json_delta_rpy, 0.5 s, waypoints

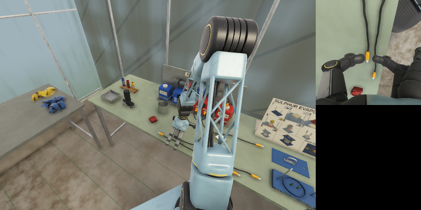R 505 -206 905, -3 4 -100, -55 83 5, 19, tips 0 -22 158, 30 124 157, 0 20 160, -30 122 159. Base. Head -23 41. Camera 18 169 1705, 70 -30 -65, -39 -92 0

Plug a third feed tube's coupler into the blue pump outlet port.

{"arm": {"position": {"x": -1.4, "y": -1.6, "z": -45.0}, "rotation": {"roll": 1.0, "pitch": 0.6, "yaw": 1.0}, "grip": 0.13, "thumb": {"thumb_x": 0.0, "thumb_y": 0.1, "thumb_z": 0.0}, "index": {"index_x": 0.0, "index_y": 0.2, "index_z": -0.2}, "middle": {"middle_x": 0.0, "middle_y": -0.1, "middle_z": 0.1}, "ring": {"ring_x": 0.0, "ring_y": 3.3, "ring_z": -3.2}}}
